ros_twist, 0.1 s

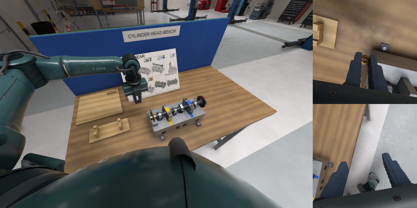R 376 -418 389, 28 -15 -95, -51 -86 -1, 58. L 464 178 159, 0 -1 -100, 55 -83 0, 12. Base. Head 10 49. Camera 106 14 566, 65 12 -75, 18 -98 0

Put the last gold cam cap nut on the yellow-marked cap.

right_twist: {linear: {x: 0.000, y: 0.000, z: 0.000}, angular: {x: 0.00, y: 0.00, z: 0.00}}
right_gripper: {position: 0.058}
left_twist: {linear: {x: 0.000, y: -0.231, z: 0.056}, angular: {x: -0.01, y: -0.01, z: -0.65}}
left_gripper: {position: 0.000}
cmd_vel: {linear: {x: 0.000, y: 0.000}, angular: {z: 0.00}}
head: {pan: 0.00, tilt: 0.00}
